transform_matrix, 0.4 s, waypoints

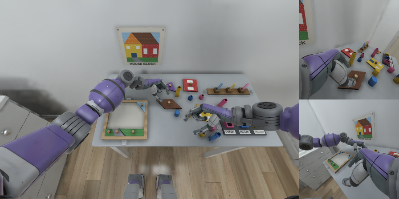R 264 -161 135, -38 66 -64, 86 50 1, 26, tips 15 18 125, 15 76 125, 7 43 74, -10 40 66. L 450 -77 50, -45 -59 -67, -79 61 0, 27, tips 15 -18 125, 15 -75 126, 7 -44 74, -10 -40 66. Base. Head 0 59. Camera 103 0 591, 52 0 -86, 0 -100 0
right matrix: -0.327 0.865 -0.381 0.264 0.554 0.502 0.665 -0.161 0.766 0.006 -0.643 0.135; gripper: 0.026; thumb: 0.015 0.018 0.125; index: 0.015 0.076 0.125; middle: 0.007 0.043 0.074; ring: -0.010 0.040 0.066
left matrix: -0.408 -0.793 -0.453 0.450 -0.529 0.610 -0.591 -0.077 0.744 -0.002 -0.668 0.050; gripper: 0.027; thumb: 0.015 -0.018 0.125; index: 0.015 -0.075 0.126; middle: 0.007 -0.044 0.074; ring: -0.010 -0.040 0.066
base: 0.000 0.000 0.000
head: 0.001 1.029

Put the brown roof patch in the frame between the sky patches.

right index: 0.015 0.075 0.125; middle: 0.007 0.043 0.073
left matrix: -0.408 -0.793 -0.453 0.443 -0.528 0.610 -0.591 -0.085 0.744 -0.002 -0.668 0.041; gripper: 0.016; thumb: 0.015 -0.025 0.125; index: 0.015 -0.068 0.126; middle: 0.006 -0.044 0.073
